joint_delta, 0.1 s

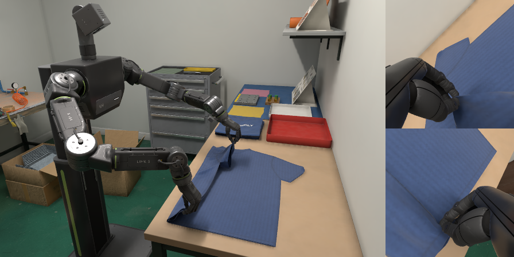R joints 52 41 -63 76 55 -70 32, 565 -257 865, -37 0 -93, 93 0 -37, 0, tips 14 43 101, 19 48 106, 3 45 105, -11 40 102, -23 41 92. L joints 52 38 -59 82 35 -59 42, 643 215 928, 5 0 -100, -100 0 -5, 0, tips 14 -38 102, 18 -49 105, 4 -47 104, -10 -44 102, -23 -46 92. Torso joints 798. Base. Camera 855 -1033 1496, -29 88 -37, 95 31 -2

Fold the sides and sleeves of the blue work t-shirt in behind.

R509467496433508507468500t503522486i498479490m502492496r500500500l500500500 L498457493406488558476501t501490496i499509497m500502499r500499500l500499500 B500500500
